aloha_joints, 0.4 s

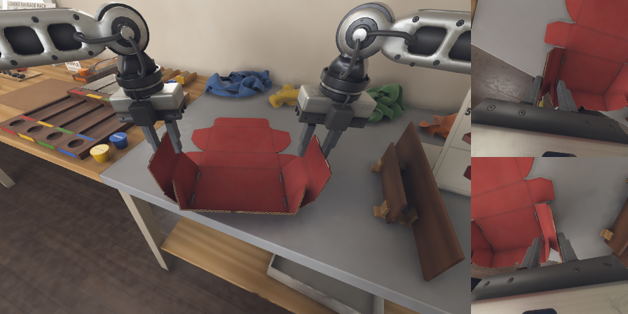R joints 106 39 -98 98 -75 86 -121, 455 -140 115, 1 9 -100, 0 -100 -9, 35. L joints 107 41 -100 98 -74 85 -125, 458 155 114, 1 -9 -100, -1 -100 9, 32. Torso joints 298. Base. Head 2 41. Camera 125 3 380, 75 3 -66, 4 -100 0
[1.875, 0.709, -1.752, 1.704, -1.293, 1.481, -2.179, 0.29, 1.846, 0.677, -1.706, 1.710, -1.313, 1.503, -2.118, 0.32, 0.298, 0.000, 0.000, 0.000, 0.036, 0.715]

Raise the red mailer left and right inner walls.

[1.905, 0.521, -1.768, 1.410, -1.268, 1.584, -2.287, 0.77, 1.883, 0.500, -1.725, 1.418, -1.292, 1.600, -2.226, 0.76, 0.299, 0.000, 0.000, 0.000, 0.036, 0.715]
